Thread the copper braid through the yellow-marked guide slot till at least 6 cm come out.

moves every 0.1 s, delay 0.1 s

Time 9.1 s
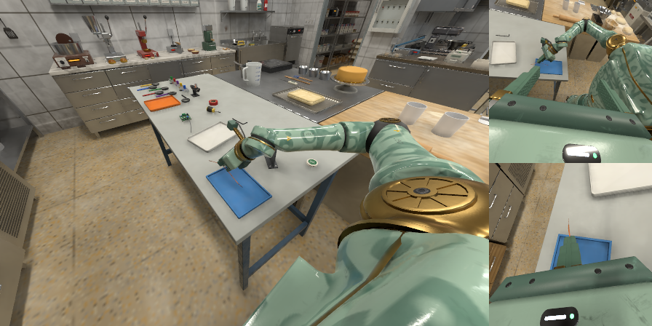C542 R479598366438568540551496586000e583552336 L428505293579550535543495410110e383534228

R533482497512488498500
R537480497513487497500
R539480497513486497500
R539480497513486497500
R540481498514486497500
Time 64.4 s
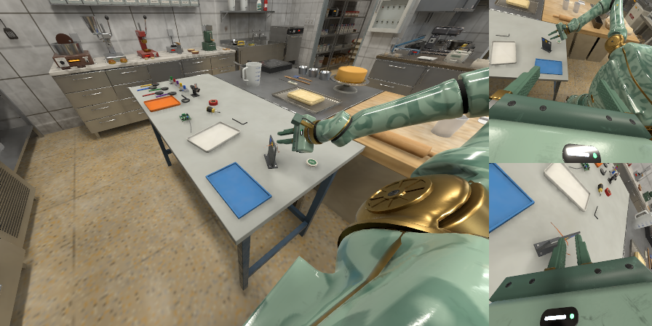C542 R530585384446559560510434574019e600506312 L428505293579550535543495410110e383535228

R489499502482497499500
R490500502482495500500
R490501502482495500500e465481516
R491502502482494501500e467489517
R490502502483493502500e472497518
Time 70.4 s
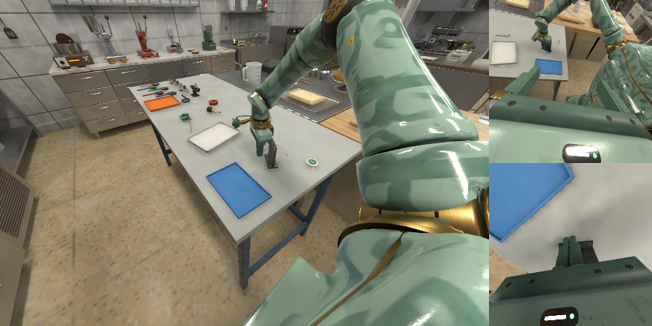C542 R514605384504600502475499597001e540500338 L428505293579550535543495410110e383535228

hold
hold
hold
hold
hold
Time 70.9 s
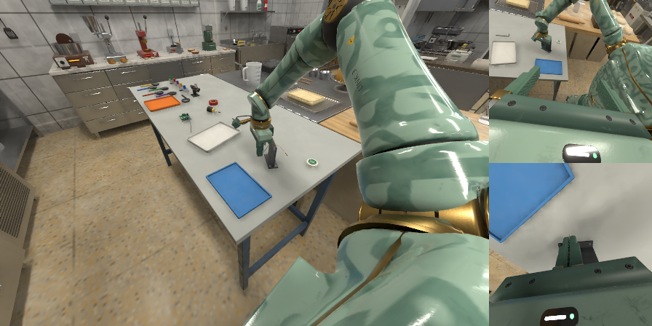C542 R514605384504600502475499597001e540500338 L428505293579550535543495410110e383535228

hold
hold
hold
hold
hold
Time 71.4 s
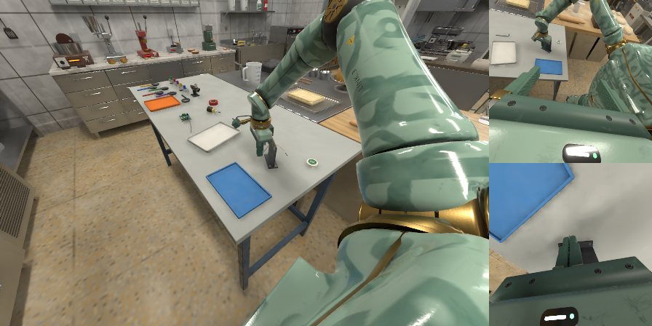C542 R514605384504600502475499597001e540500338 L428505293579550535543495410110e383535228

hold
hold
hold
R500500499500500500523
hold
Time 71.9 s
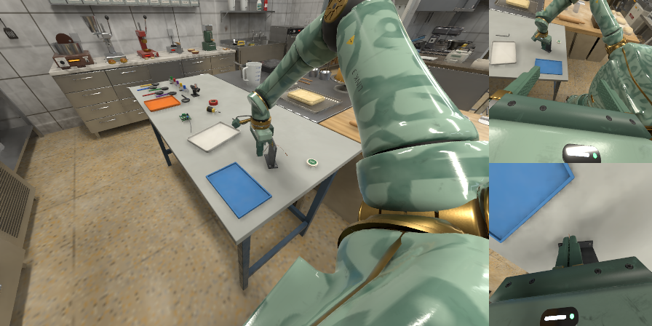C542 R514605384504600502475499597003e540500338 L428505293579550535543495410110e383535228

hold
R500499500
R500498500500500500506
R498491499e504497499
R496482499500500500513e510494497
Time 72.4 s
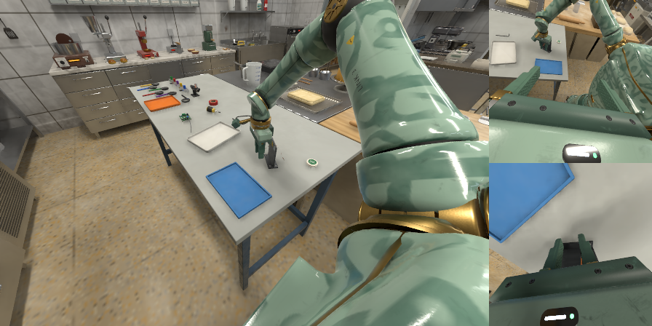C542 R514605384504600502475500597030e541499338 L428505293579550535543495410110e383535228

R493471499499501504500e521493496
R492463499498501508505e532495495
R493466500497501513500e541502497
R496476501496502516504e543510499
R498483502496503517500e540515500
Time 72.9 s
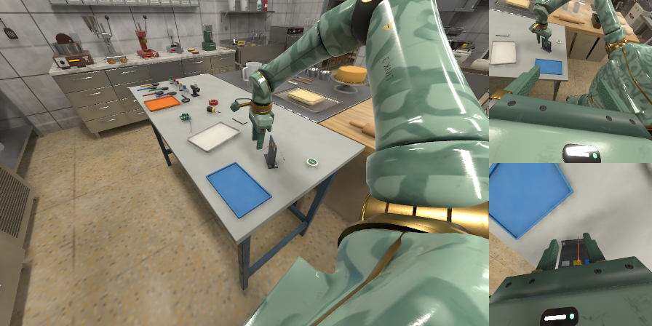C542 R510590384491600499477499597052e558499336 L428505293579550535543495410110e383534228

R499485502496503517504
R499486502496502517500
R499486502496502517503
R500487502497502514500
R500489501497502512500
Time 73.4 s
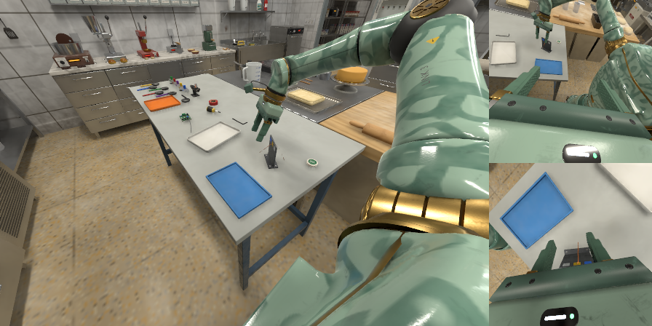C542 R509582385461592493482499598059e574507335 L428505293579550535543495410110e383535228

R499492500498501509500
R499494500499501506500
R500496500499501503500
hold
hold
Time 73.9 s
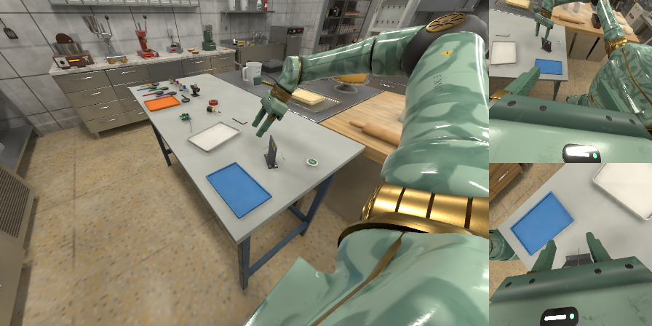C542 R509579386451587492484500599059e578510334 L428505293579550535543495410110e383535228

hold
hold
hold
hold
hold
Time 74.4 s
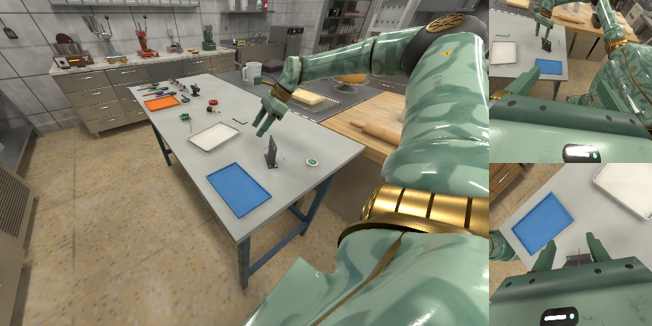C542 R509579386451587492484500599059e578510334 L428505293579550535543495410110e383535228

hold
hold
hold
hold
hold
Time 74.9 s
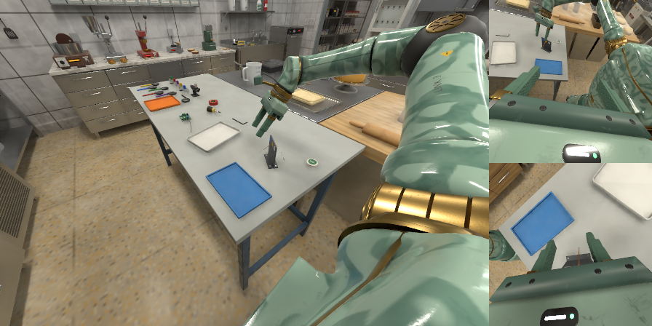C542 R509579386451587492484500599059e578510334 L428505293579550535543495410110e383535228

done
